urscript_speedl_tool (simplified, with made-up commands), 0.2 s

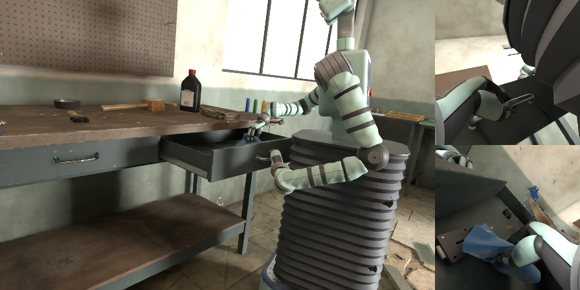R 196 290 1368, -15 98 -13, -74 -19 -65, 1, tips 13 32 104, 16 45 106, 4 45 105. L 261 311 1172, 1 36 93, 27 90 -35, 0, tips 12 -37 102, 17 -43 104, 3 -36 101. Base. Camera 1085, 2 23 97, 100 -9 0

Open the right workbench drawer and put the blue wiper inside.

right: speedl(in_tool([-0.007, -0.143, 0.072, -0.27, 0.01, 0.00]), a=5)
right: rq_move(255)
right: set_thumb([0.000, 0.000, 0.000])
right: set_index([0.000, 0.000, 0.000])
right: set_middle([0.000, 0.000, 0.000])
left: speedl(in_tool([0.002, -0.001, 0.001, 0.00, 0.00, 0.00]), a=5)
left: rq_move(255)
left: set_thumb([0.000, 0.000, 0.000])
left: set_index([0.000, 0.000, 0.000])
left: set_middle([0.000, 0.000, 0.000])
set_base([0.000, 0.000, 0.00])
